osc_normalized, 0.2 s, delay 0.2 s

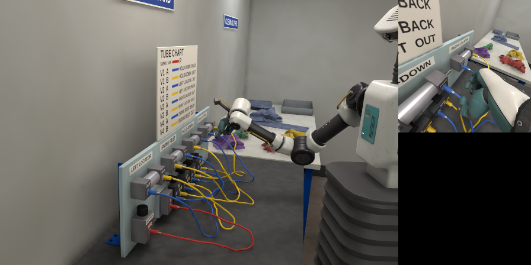R 509 -523 1064, 46 -8 -89, -10 -99 4, 10, tips 18 29 106, 18 65 108, 6 43 74, -10 41 65, -22 40 59. Base. Camera 596 1033 1510, -1 -96 -26, -100 0 3

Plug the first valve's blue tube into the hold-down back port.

[-0.287, 0.088, 0.092, -0.163, -0.015, -0.025, 0.78, 0.000, 0.000, 0.000, 0.000, 0.000, 0.000, 0.000, 0.000, 0.000, 0.000, 0.000, 0.000, 0.000, 0.000, 0.000, 0.000, 0.000, 0.000]
